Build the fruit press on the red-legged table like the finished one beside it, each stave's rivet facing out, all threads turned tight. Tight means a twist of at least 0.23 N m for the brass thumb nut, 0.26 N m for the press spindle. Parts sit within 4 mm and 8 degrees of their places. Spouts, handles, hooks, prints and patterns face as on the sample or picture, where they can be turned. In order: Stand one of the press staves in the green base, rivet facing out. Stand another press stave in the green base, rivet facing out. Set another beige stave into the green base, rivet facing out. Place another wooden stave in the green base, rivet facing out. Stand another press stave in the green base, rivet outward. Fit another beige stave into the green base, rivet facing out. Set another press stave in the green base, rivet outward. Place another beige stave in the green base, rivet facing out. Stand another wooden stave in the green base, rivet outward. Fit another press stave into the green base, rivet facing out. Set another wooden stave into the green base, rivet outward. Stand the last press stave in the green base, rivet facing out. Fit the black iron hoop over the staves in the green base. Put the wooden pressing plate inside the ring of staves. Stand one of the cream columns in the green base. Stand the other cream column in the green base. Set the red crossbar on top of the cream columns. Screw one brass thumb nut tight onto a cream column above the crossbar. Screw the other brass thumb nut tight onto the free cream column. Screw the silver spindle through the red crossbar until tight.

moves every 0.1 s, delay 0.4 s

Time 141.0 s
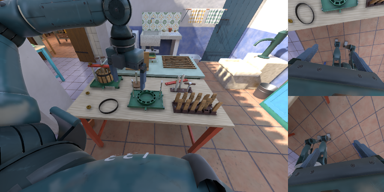C544 R611562241501600500590499457110e616522168 L485557326500600500590501456110e411510319 E526544

hold
R500502500 L500502500
R500508500e500508500 L500508500e500508500
R500516500e500517500 L500516500e500517500
R500523500e500522500 L500523500e500523500
R500527500e499522499 L500527500e500524501
R500525500e499521499 L500525500e500523500
R500523500e500522500 L500524500e500522500
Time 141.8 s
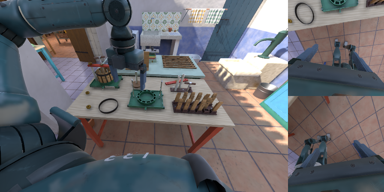C544 R611562241501600500590499457110e616521168 L485558326500600500590501456110e411510319 E526544

R500521500e500522500 L500521500e500521500
R500521500e500521500 L500521500e500521500
R500521500e500521500 L500520500e500521500
R500520500e500521500 L500520500e500521500
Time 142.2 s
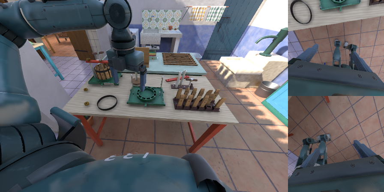C544 R611564241501600500590499457110e616522168 L485559326500600500590501456110e410511319 E526544

R500515500e501521501 L500515500e500519499
R500508500e501515501 L500508500e500512499
hold
hold
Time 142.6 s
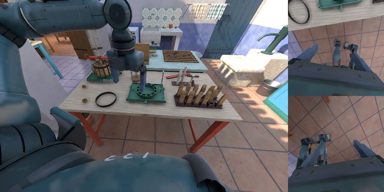C544 R611564241501600500590499457110e616522168 L485559327500600500590501456110e410511319 E526544

hold
hold
hold
hold
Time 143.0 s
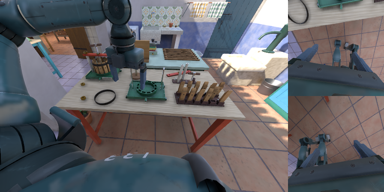C544 R611562241501600500590499457110e616522168 L485557326500600500590500456110e411510319 E526544

L502501503501501499500
L505502507503502497500
L508503511505503496500
L510504514506504495500e499499499
L514504518508506493500e499499499
L517503523511508491500e499500499
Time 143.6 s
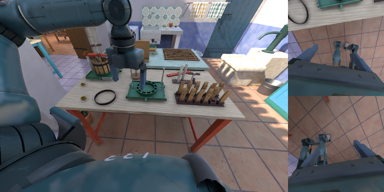C544 R611562241501600500590499457110e616522168 L485557327500600501590500456110e411511319 E526544

L519503527513510491500e498501500
L520501530516512490500e498501499
L522499532518514490500e498501499
L524496534521516490500e498503500
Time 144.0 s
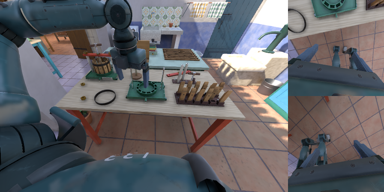C544 R611562241501600500590499457110e616522168 L489559333508599509587498450110e411511319 E526544

L525492534523518491500e498503500
L526489533526521491500e498502499
L527485530529524492500e497502499
L527482525531526494500e497502499
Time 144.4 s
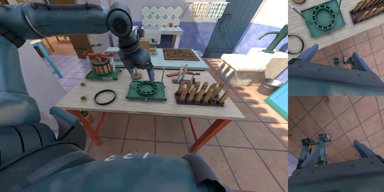C544 R611562241501600500590499457110e616522168 L498559345525593528576499436110e410511319 E526544

L528480519533528496500e498503500
L528478511536530498500e497503500
L527477502539533499500e497503499
L526476492541535500500e496503498
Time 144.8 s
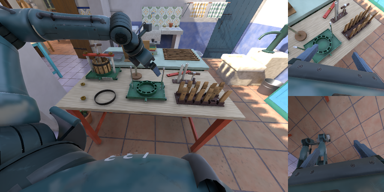C544 R611562241501600500590499457110e616522168 L508556358544577546558514420110e410512319 E526544

L524475482544536502500e496503498
L521474472548537503500e496502498
L516476464551538503500
L509479457554538503500
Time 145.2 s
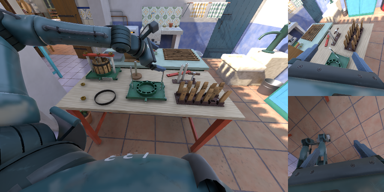C544 R611562241501600500590499457110e616522168 L521546364573545552519559422110e409513319 E526544

L502484453557538503500
L496490451560539503500
L488497453561539503500
L480506458561538503500e494499495
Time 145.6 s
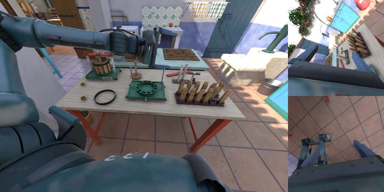C544 R611562241501600500590499457110e616522168 L530535354594520528486597479110e407513318 E526544

L473514465559538503500e495496494
L468520473557538504500
L463524484553538505500
L459526494549537507500
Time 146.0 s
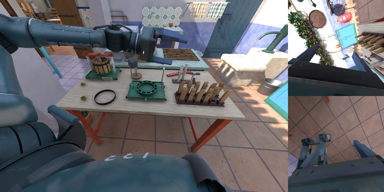C544 R611562241501600500590499457110e616522168 L529530334598518487495574567110e405514316 E526544

L456527503545536509500
L455524510540534511500
L454521516535532513500
L453516520531529514500
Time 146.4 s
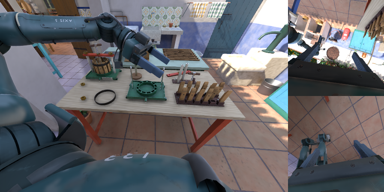C544 R611562241501600500590499457110e616522168 L516538322581546464540502592110e402514314 E526544

L454512522527526515500
L456507522522524515500
L460503521518521516500e499494496
L463500519515518515500e499495496
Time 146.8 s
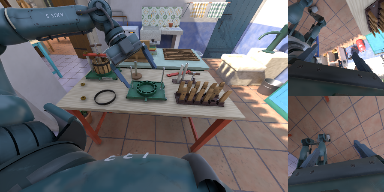C544 R611562241501600500590499457110e616522168 L497549326553578468580466550110e400514312 E526544

L467497517512515514500
L471496514509512512500
L477496512507509510500
L482496508505507508500
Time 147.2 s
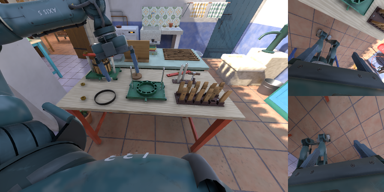C544 R611562241501600500590499457110e616522168 L478553335525595485597475507110e398514311 E526544

L487497506504505506500
L492498503502503504500
hold
L499500500
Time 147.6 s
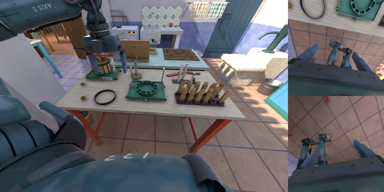C544 R611562241501600500590499457110e616522168 L466551341506600496599493487110e397514310 E526544

hold
hold
hold
hold
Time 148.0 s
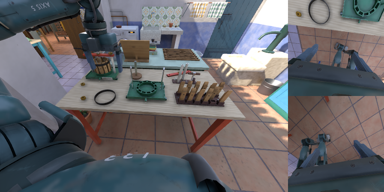C544 R611562241501600500590499457110e616522168 L462550343500600500598500481110e397514309 E526544

R501501501501500501500
R501501502501500502500e502505500
R502502504502500503500e504510502
R502503506503500505500e504511502
R502504508503500506500e505513503
R502505510504500506500e506515506
R502505512504499507500e507517506
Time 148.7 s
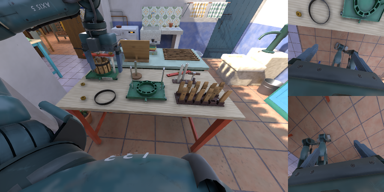C544 R611562242499600501590501457110e617523168 L462551343500600500598500481110e397514309 E526544

R502505515504498507500e509519509
R502506517504498508500e510519513
R501506520504497508500e510516515
R500505522504496507500e510514519
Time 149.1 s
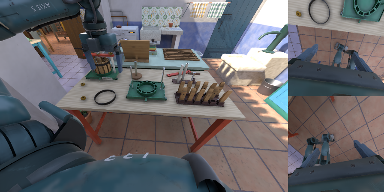C544 R612564245491599506590510457110e619528169 L462551343500600500598500481110e397514309 E526544

R499505524503495506500e510513522
R498504526503494505500e511512526
R498503527502493504500e510505528 Le500498499
R498501528501493503500e509500529 Le500500499
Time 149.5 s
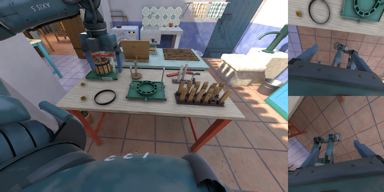C544 R613566252479597512589524461110e623536175 L462551343500600500598500481110e397514309 E526544

R498497530500492501500e509494533 Le500502500
R499496530499492499500e507490534
R500495526499494497500e504486530
R502494524499494496500e502481527
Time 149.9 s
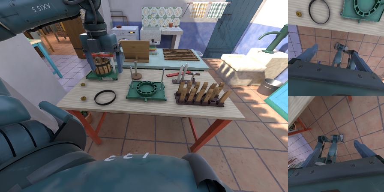C544 R612568261471595513590531469110e627541185 L462551343500600500598500481110e397514309 E526544

R504492522498495494500e501480525
R506489519498496493500e499478523
R507488516498497492500e497474519
R510487513498498491500e495473516
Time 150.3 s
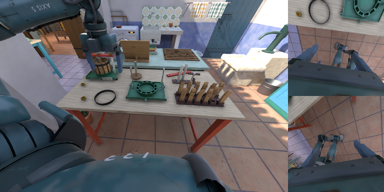C544 R612567274469595509592532479110e630538198 L462551343500600500598500481110e397514309 E526544

R511486511498499491500e494474514
R512485509498500491500e493475511
R512485506498501492500e493477508
R512486504499502493500e493479505
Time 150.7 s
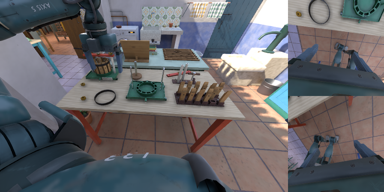C544 R614563282477597505596524484110e630527208 L462551343500600500598500481110e397514309 E526544

R511487503499502493500e493482503
R510488502499501494500e494485503
R507491501499501496500e495489502
R505494500500501497500e497493501
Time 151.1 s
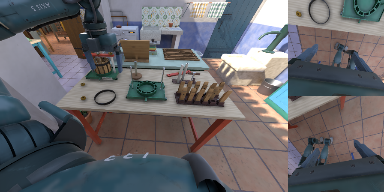C544 R620556286490600501598510484110e627517213 L462551343500600500598500481110e397514309 E526544

Re498496500
R501499500
hold
hold
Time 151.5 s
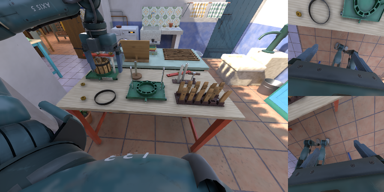C544 R624551287498600500598502482110e624510215 L462551343500600500598500481110e397514309 E526544

E499500
E486500
E462499
E437498
E427498
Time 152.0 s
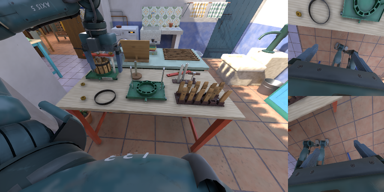C544 R624550287500600500598500482110e624509214 L462550343500600500598500481110e397513309 E526544

E441498
hold
hold
hold
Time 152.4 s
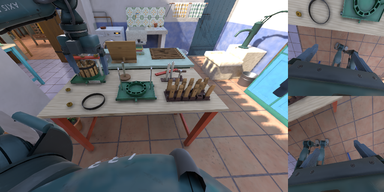C544 R613550307500600500600500498110e625509235 L444551335500600500600500498110e385514291 E516543

hold
hold
hold
hold
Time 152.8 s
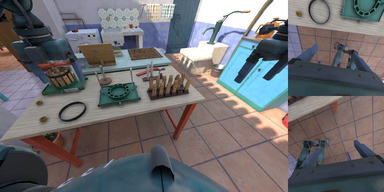C543 R599551324500600500599500514110e622509255 L427551325500600500599500514110e377514272 E507543

B502502501
B507506502
B513511503
B520517505
B526522507
B532527509
B536530510
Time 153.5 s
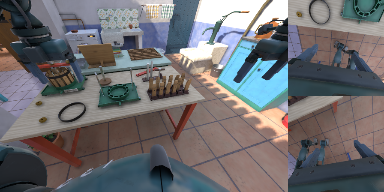C543 R599551324500600500599500514110e621509256 L427551325500600500599500514110e376514273 E507543

B540533511
B542536512
B543538512
B544538512
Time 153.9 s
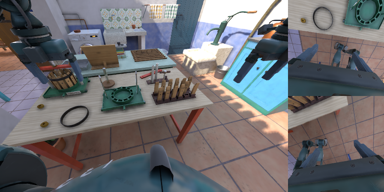C543 R599551324500600500599500514110e621509258 L427551325500600500599500514110e375514274 E507543

L500500500 B543536512
B541535512
B538533511
B535530510
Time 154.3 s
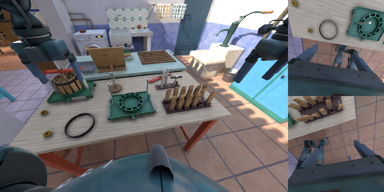C543 R599551324500600500599500514110e622509255 L427551325500600500599500514110e377514272 E507543

B531526509
B525521507
B519516505
B512510503
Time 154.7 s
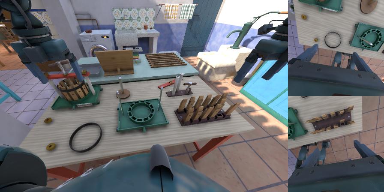C543 R599551324500600500599500514110e620509258 L427551325500600500599500514110e375514274 E507543

B506504502
hold
hold
hold
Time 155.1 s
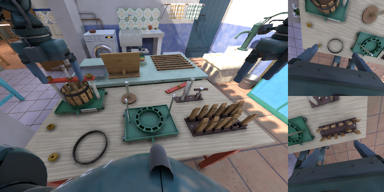C543 R599551324500600500599500514110e622509255 L427551325500600500599500514110e377514272 E507543

hold
hold
hold
R496505500500505500487
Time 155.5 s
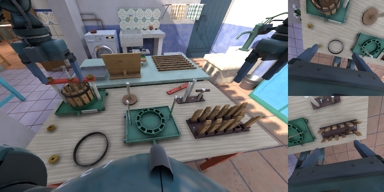C543 R599551324500600500599500514110e622509255 L427551325500600500599500514110e377514272 E507543

R491511501500510500465
R487515501500515500500
R486516502500518500460
R486517501500520500467
R487516501500520500460
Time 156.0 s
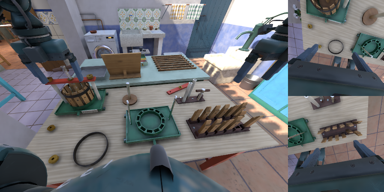C543 R599551324500600500599500512103e622509255 L427551325500600500599500514110e377514272 E507543

R488514501501520500465e497497504
R488514501501520500500
R488513501500521500500
R489513501500521500500
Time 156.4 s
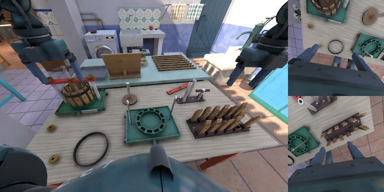C543 R593558325500600500599500486066e622510257 L427551325500600500599500514110e377514272 E507543

R489513502500520500500
R489513501500520500500e499506507
R489513501500520500500e499507507
R489513501501520500500
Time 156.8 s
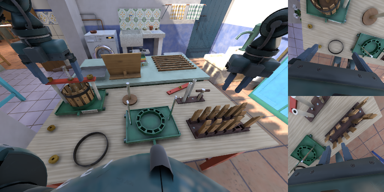C543 R588564326500600500591500458031e620509259 L427551325500600500599500514110e377514272 E507543

R489513501501521500500
R489513501500521500500
R488514501500520500500
R488514501500520500500
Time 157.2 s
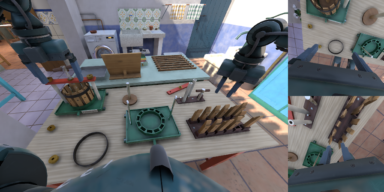C543 R584569326500600500576500435031e620511262 L427551325500600500599500514110e377514272 E507543

R488515501500520500500
R488516501500519500500
R488516501501517500500e498508509
R490515501501514500500
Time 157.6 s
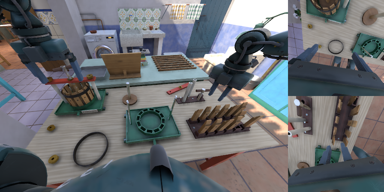C543 R578575327500600500550500414031e618511265 L427550325500600500599500514110e377514272 E507543

R493512501500510501500
R496510501500507500500
R498508500
R499506500
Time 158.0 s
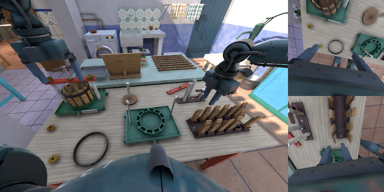C543 R573582327501600500525500403031e616512269 L427551325500600500599500514110e377514272 E507543

R500504500
hold
hold
hold
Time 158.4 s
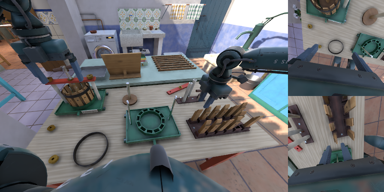C543 R571586328500600500514500401031e615514271 L427551325500600500599500514110e377514272 E507543

R502510500
R503522500
R503530499
R502530499
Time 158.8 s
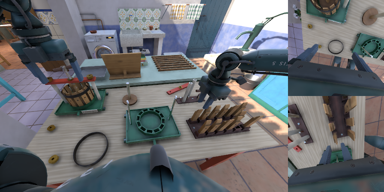C543 R571587328500600500514500401031e615515271 L427551325500600500599500514110e377514272 E507543

R501522499e503514503
R500512500e503512501
hold
R499501500500499501500
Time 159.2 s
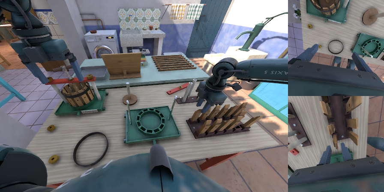C543 R572597327500600500514500401031e616518273 L427551325500600500599500514110e377514272 E507543

hold
R500500500500500500469
hold
hold
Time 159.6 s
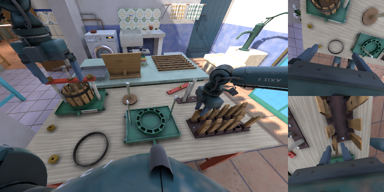C543 R572601327500600500514500401031e617522273 L427550325500600500599500514110e377514272 E507543

hold
hold
hold
R500499499
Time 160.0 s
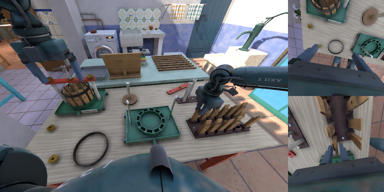C543 R572601327500600500514500401017e617522273 L427550325500600500599500514110e377514272 E507543

R500489499
R499479500
R493477503499503500500
R485481508500506500500
R472484516500511500500
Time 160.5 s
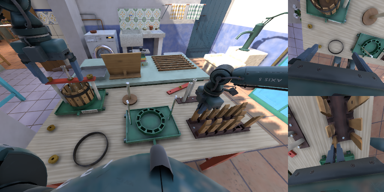C543 R572601327500600501514501401006e617522273 L427550325500600500599500514110e377514272 E507543

R463487521500515500500
R459489520500518500500
R460490517501519500500e468489523
R460491513501519500500
